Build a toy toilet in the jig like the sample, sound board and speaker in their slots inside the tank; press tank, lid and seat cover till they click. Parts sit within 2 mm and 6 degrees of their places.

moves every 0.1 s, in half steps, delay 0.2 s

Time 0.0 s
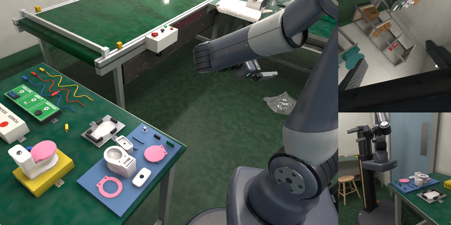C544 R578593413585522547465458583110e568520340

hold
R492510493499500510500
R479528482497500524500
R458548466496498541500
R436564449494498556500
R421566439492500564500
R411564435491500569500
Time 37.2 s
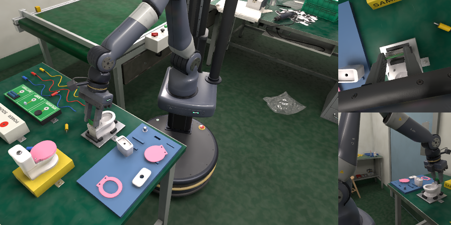C544 R440657392479592468417500555033e502559464

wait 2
R500496503
R500492503
hold
R500496500
hold
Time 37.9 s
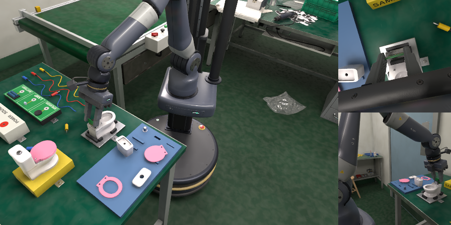C544 R440656393478592468417500555033e503559464

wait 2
R502502501
R502506501
R500508500
R500510500
R500510500
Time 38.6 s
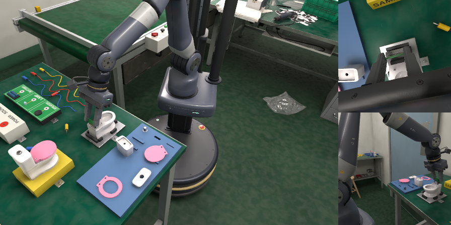C544 R440656392478592468417500555033e503559464

R499512502
R500500500500500500500
hold
R500500500
hold
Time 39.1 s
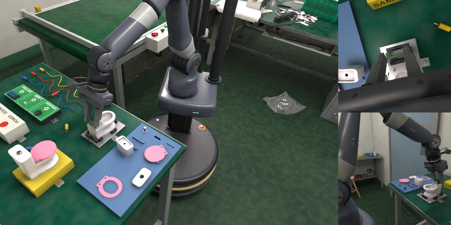C544 R440657392479592467416500555033e502559464

hold
hold
R500496503
R500492503
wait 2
R500498500
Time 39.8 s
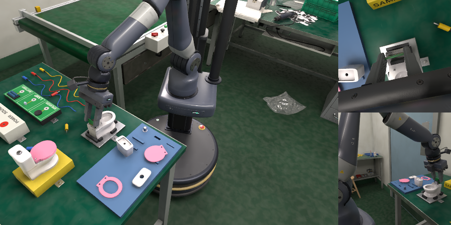C544 R440656393478592467416500555033e503558464

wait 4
R500498500
hold
hold
hold
R499502502
R500504503
R502506501501500498500
R500508500
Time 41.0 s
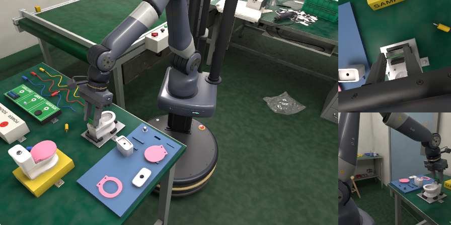C544 R439656392478592467416500555033e503558464

R500510500
R499510502
R499512502
hold
R500500500500500500500
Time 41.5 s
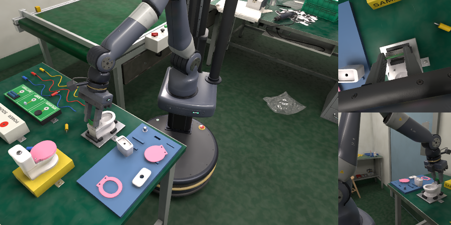C544 R440657392479592467416500555033e502559463

R500500500502500501500
hold
hold
hold
hold
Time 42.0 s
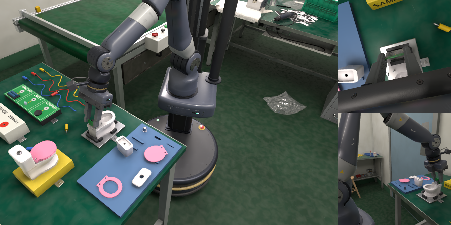C544 R439657392479592467416500555033e502559464

R500500503
R500496503
R500492500
hold
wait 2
R500500503
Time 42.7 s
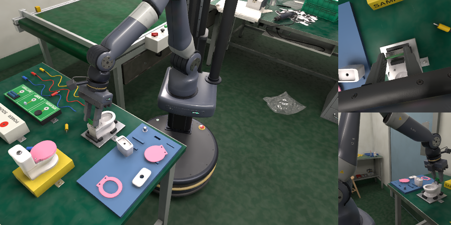C544 R439656392479592468416500555033e503559464

R500504503
R502506501
R500508500
R500510500
R499512502
R499514502
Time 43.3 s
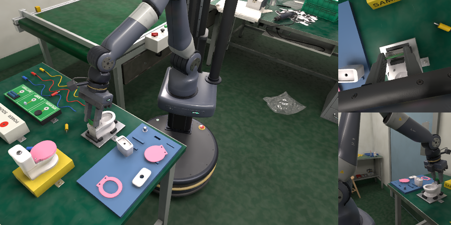C544 R440657392479592467416500555033e502559464

hold
hold
R500500500
hold
hold
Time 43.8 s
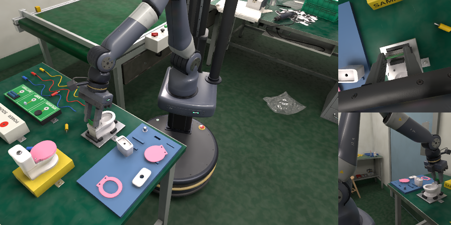C544 R439657392479592466416501555033e502559464

hold
hold
hold
R499496502
R499492502
hold
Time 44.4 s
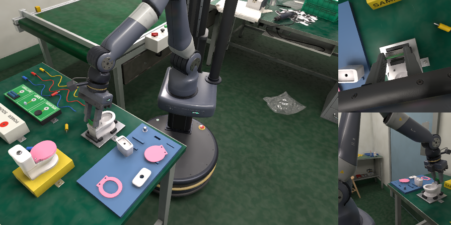C544 R439657392479592468416500555033e502559464

hold
R502498501
hold
hold
hold
R500500500
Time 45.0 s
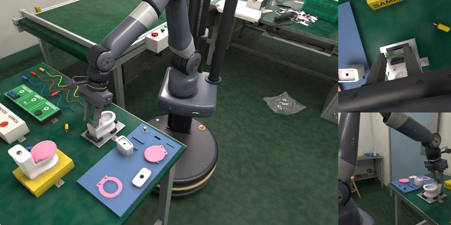C544 R439656392479592467416500555033e503558464

R499502502
R498506503
R499510502
R500510500
R500508500
R502506501
hold
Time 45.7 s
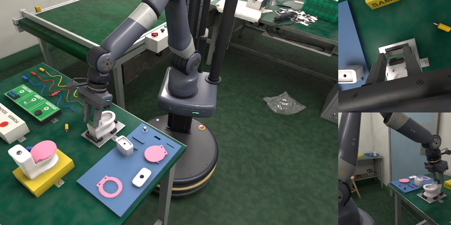C544 R439658392479592468416500555033e502559463

hold
hold
R500500500500500500512
hold
hold
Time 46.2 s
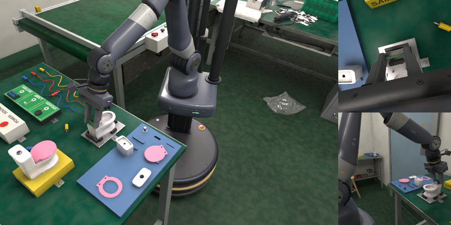C544 R439658393478592468416500555034e502559463

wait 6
R500498500500500500484
hold
hold
hold
hold
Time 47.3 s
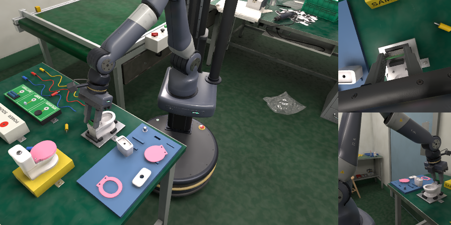C544 R439658392478592468416500555034e502559463

hold
R500498503500500500495
R500496503
R502494501
R502496501
hold
R500498503
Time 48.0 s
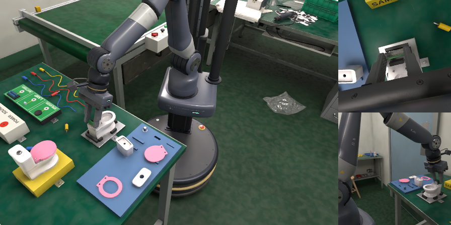C544 R439657393478592468416500555033e502559463

R500494500
R500490500
R498490499
R498492499
R500496500
hold
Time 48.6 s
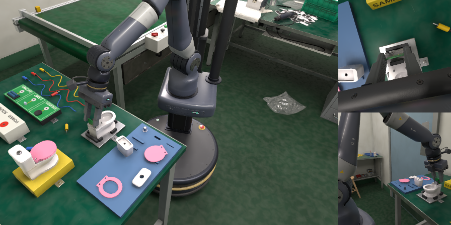C544 R439656393478592468416500555033e502559464

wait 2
R502502501
R502506501
R502508501
R500510500
R500510500
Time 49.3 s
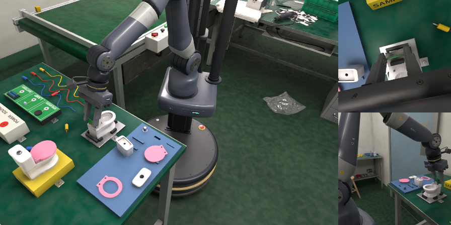C544 R439656392478592468416500555033e502559464

R499508502
hold
hold
R502500501500500500512
hold
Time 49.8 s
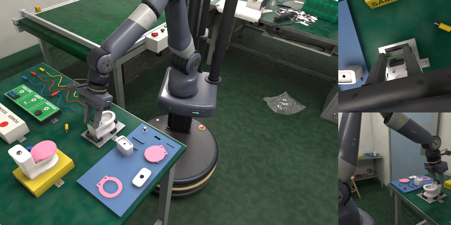C544 R439658392479592468416500555033e502559463

hold
hold
hold
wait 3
R500476500
R504454498500502500535
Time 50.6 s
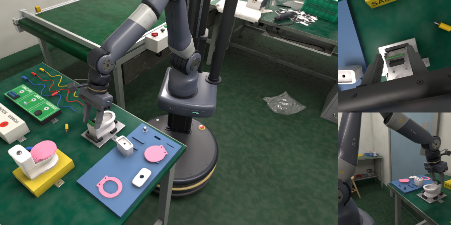C544 R439658393479592468416500555045e502559463

R529458489500506500500
R554478476500510500500
R573502468500514500500
R581520464500514500500
R585528460500516500500
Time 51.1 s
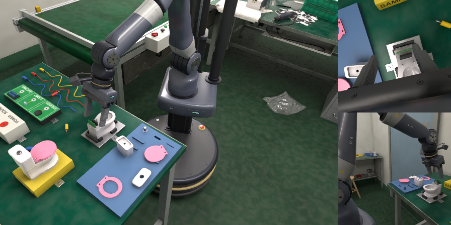C544 R445651390477592468419500558069e507557465

R582530463500516500500
R566526470500512500500
R546522480498508499500
R523512490498504499500
hold
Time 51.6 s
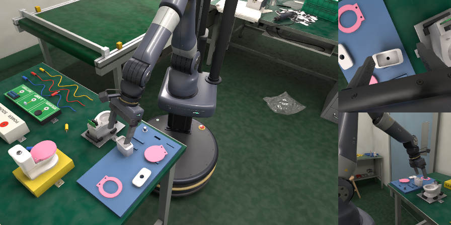C544 R467658380473592472428499569080e513557461

hold
hold
hold
R500514497
R499532494
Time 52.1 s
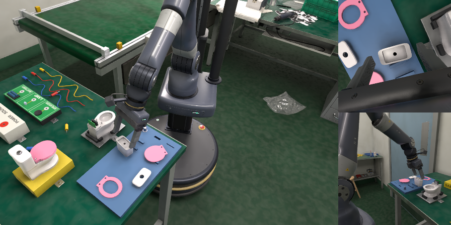C544 R470659378473592472429500570080e513558459

R497538495
R497532495
R498518499
R500506500
hold
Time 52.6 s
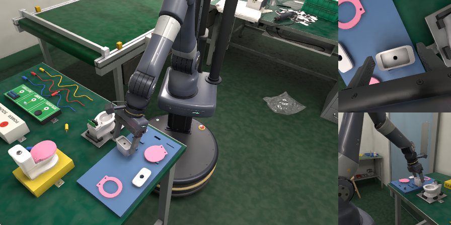C544 R469667377473592472429500570080e511560454

R499498502500500500475
R500498503
hold
hold
hold
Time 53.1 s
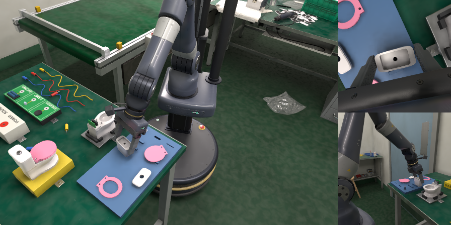C544 R469667377473592472429500570066e511560454

hold
R500498500
R500488500500500500490
R500478500
R500474503
R500476503
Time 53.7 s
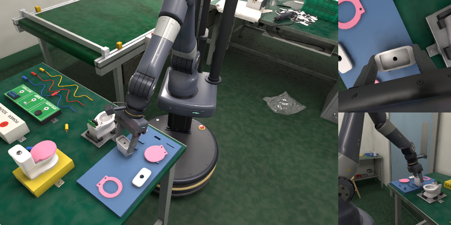C544 R469666377473592472429500570063e511560454

R500484500
hold
hold
hold
R496474505
R488450509
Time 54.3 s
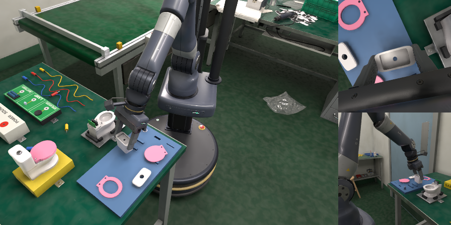C544 R470662377473592472429500570063e512559457

R467440520500494500500
R444442533500488500500
R427450542500486500500
R419464546500484500500
R416470546500484500500
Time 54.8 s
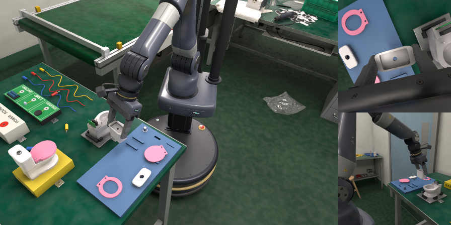C544 R462650381474592471426500567063e513556464

R423476544502484501500
R443500534502488501500
R467528520499494502500
R485542509
R496540502
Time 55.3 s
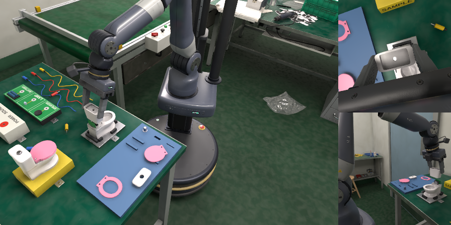C544 R442644393478592468417500556063e508556468

R500526500
hold
hold
hold
R502500501
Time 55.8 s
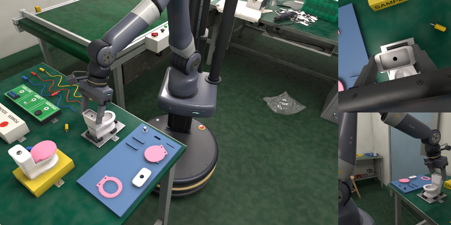C544 R440652393478592467417500555063e505557466

R502504501
R500508500
R500510500
R499510502
R500508503
hold
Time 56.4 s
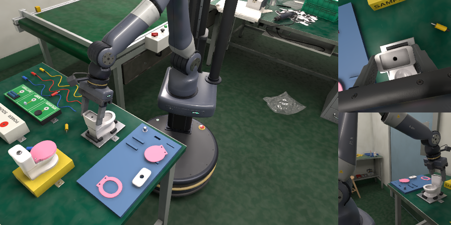C544 R440653393478592467417500555063e504558466

hold
hold
R500502500500500500512
hold
hold
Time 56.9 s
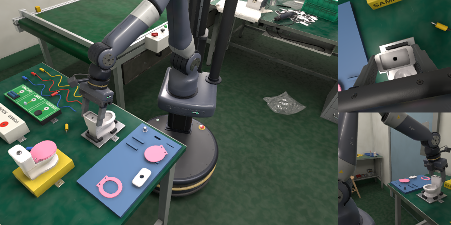C544 R440654394478592467417500555064e504558465

hold
R500488500
R500468500
R503460502
R503474505
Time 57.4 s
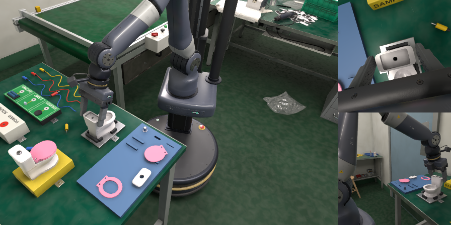C544 R440653393478592467417500555075e504558465

R503490505
R502498504
hold
R502500501500500500472
hold
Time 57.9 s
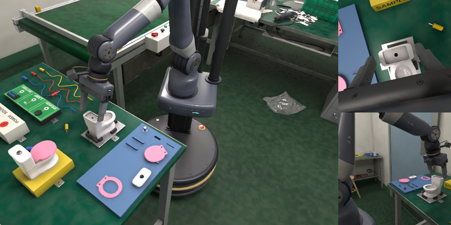C544 R440648394478592467417500555075e506557468

R500498500
hold
hold
hold
hold
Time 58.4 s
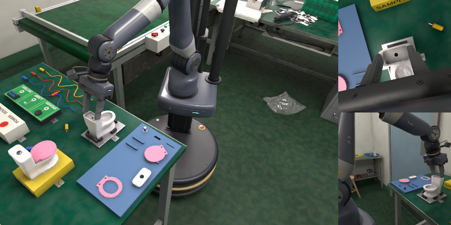C544 R441648394478592467417499555047e506557468

R500504500
R500510500
R500512503
R500508503
R500510503
hold
R502512501
